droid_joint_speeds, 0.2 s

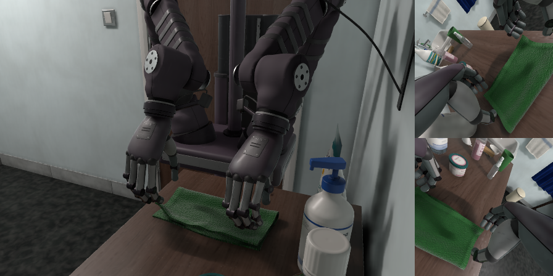R joints -41 32 -6 105 -42 41 67, 568 51 883, -21 4 -98, 98 -4 -21, 54, tips 15 7 139, 21 76 140, 4 76 141, -13 77 136, -27 80 120. L joints -7 12 -1 115 -32 29 1, 573 244 882, -10 15 -98, -92 37 15, 54, tips 15 -8 139, 21 -77 141, 4 -77 140, -13 -77 136, -27 -80 120. Torso joints 379. Camera 1057 362 1226, -85 -37 -38, -40 92 -1

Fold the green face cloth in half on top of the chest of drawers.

[-0.20, -0.35, 0.03, 0.25, 0.05, 0.20, 0.10, 0.52, 0.000, 0.000, 0.000, 0.000, 0.000, 0.000, 0.000, 0.000, 0.000, 0.000, 0.000, 0.000, 0.000, 0.000, 0.000, -0.06, -0.44, 0.05, 0.29, 0.06, 0.18, 0.00, 0.52, 0.000, 0.000, 0.000, 0.000, 0.000, 0.000, 0.000, 0.000, 0.000, 0.000, 0.000, 0.000, 0.000, 0.000, 0.000, -0.001]
